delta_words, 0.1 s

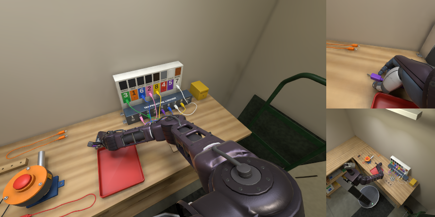R -329 624 353, -56 81 -17, -29 0 96, 11, tips 13 23 104, 12 57 105, 6 36 62, -8 34 56, -18 32 50. Base. Head -37 46. Camera 636, 1 71 70, 100 -1 0

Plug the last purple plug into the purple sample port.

R down 1 tipaway 0 close 7t500505500i501495500m500500500r500500499l500500500 B500500500
